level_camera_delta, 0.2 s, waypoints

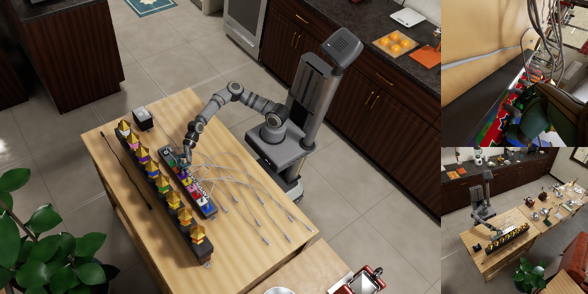R -137 1384 908, -77 45 -45, 51 2 -86, 7, tips 14 25 90, 15 51 91, 6 38 53. Base. Camera 1444, 4 80 60, 100 -5 0

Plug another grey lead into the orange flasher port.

R500500500500504492499t500501500i500500501m500500500 B500500500
